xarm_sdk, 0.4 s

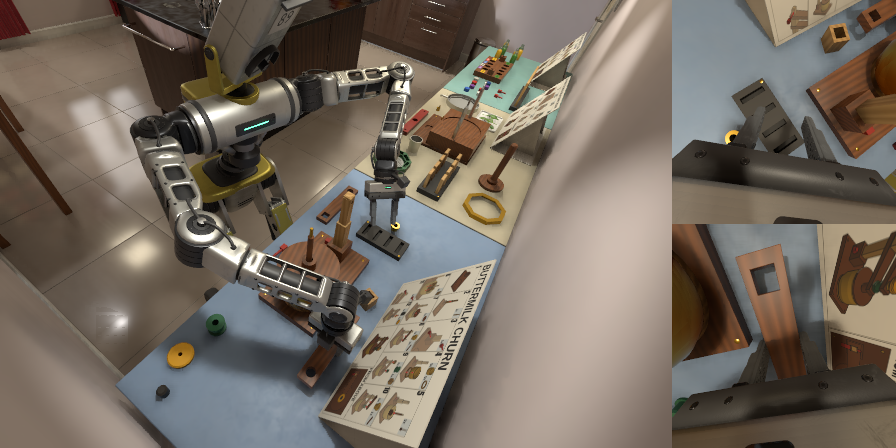R 588 -137 822, 1 0 -100, 98 21 1, 41. L 431 213 884, 43 -28 -86, -54 -84 0, 52. Base. Camera 749 -394 1581, -42 52 -74, 68 72 12
right.set_servo_cartesian([588.0, -137.2, 821.9, 179.6, -0.1, 102.4])
right.set_gripper_position(319)
left.set_servo_cartesian([431.1, 212.7, 884.2, 179.8, -30.9, -32.2])
left.set_gripper_position(401)
base.move(0.0, 0.0, 0.0)

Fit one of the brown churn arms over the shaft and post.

right.set_servo_cartesian([566.2, -120.5, 914.1, 179.7, -0.1, 102.4])
right.set_gripper_position(243)
left.set_servo_cartesian([431.1, 212.8, 884.2, 179.8, -30.9, -32.2])
